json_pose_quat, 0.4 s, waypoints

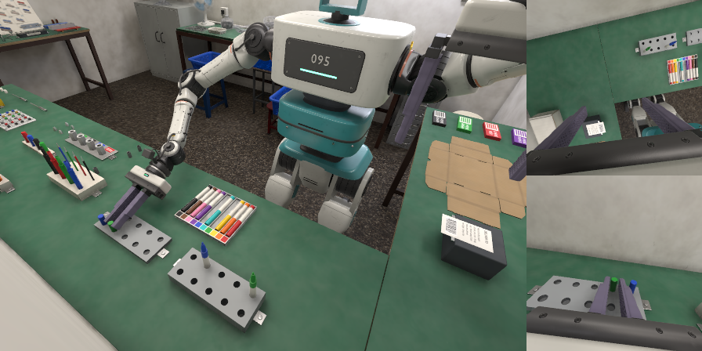R 622 -330 37, 94 6 -35, 6 -100 0, 21. L 379 311 413, 0 0 -100, 0 -100 0, 128. Base. Camera 769 253 604, -64 -42 -65, -57 82 3
{"right": {"position": [0.622, -0.330, 0.037], "rotation": [0.017, -0.820, -0.024, -0.571], "gripper": 0.021}, "left": {"position": [0.379, 0.311, 0.413], "rotation": [0.000, -1.000, 0.000, -0.001], "gripper": 0.128}, "base": [0.000, 0.000, 0.000]}

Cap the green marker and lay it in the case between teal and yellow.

{"right": {"position": [0.622, -0.329, 0.044], "gripper": 0.000}, "left": {"position": [0.379, 0.310, 0.413]}}
